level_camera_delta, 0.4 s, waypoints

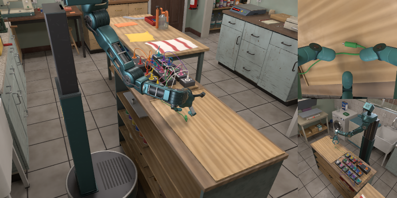R 209 752 1058, 22 89 40, -42 46 -78, 43, tips 0 -30 137, 26 15 137, -26 15 137. Base. Camera 1717, 1 54 84, 100 -1 0

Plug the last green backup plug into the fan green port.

R500530500500500500499t500500500i500500500m500500500 B500500500
